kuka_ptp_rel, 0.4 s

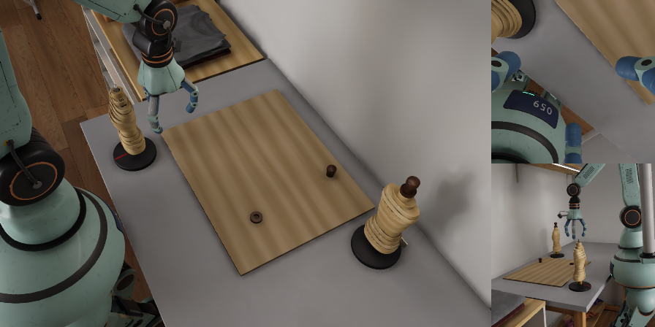R joints -1 -4 135 0 44 89, 301 9 260, 0 1 -100, 3 -100 -1, 91, tips 0 -59 147, 43 25 146, -44 26 147. Torso joints 311. Base. Camera -44 -592 961, 43 43 -80, 73 -68 2

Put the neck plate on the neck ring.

PTP_REL {A1 12.85, A2 11.81, A3 -1.12, A4 2.24, A5 -10.30, A6 -14.11}
GRIP(57.1)
SET_thumb({thumb_x 0.0, thumb_y 11.5, thumb_z -1.0})
SET_index({index_x -12.5, index_y -7.5, index_z -13.5})
SET_middle({middle_x 13.6, middle_y -7.3, middle_z -13.0})
